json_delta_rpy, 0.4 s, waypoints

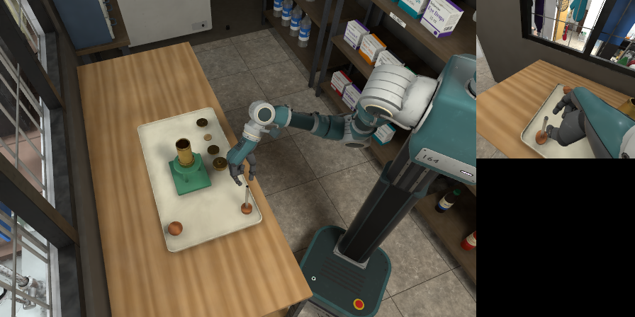R 210 -448 959, 24 35 -91, 87 -50 4, 14, tips 15 27 124, 15 67 126, 6 44 74, -10 40 66, -21 39 60. Base. Camera 713 -160 1861, -50 -31 -81, -52 85 -1

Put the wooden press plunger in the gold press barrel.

{"arm": {"position": {"x": 9.7, "y": 11.3, "z": -30.9}, "grip": 0.15, "thumb": {"thumb_x": -0.4, "thumb_y": -0.7, "thumb_z": 0.4}, "index": {"index_x": -0.2, "index_y": 0.8, "index_z": 0.4}, "middle": {"middle_x": -0.1, "middle_y": 0.0, "middle_z": -0.6}, "ring": {"ring_x": -0.1, "ring_y": 0.2, "ring_z": -0.1}, "little": {"little_x": 0.3, "little_y": 0.0, "little_z": 0.1}}}
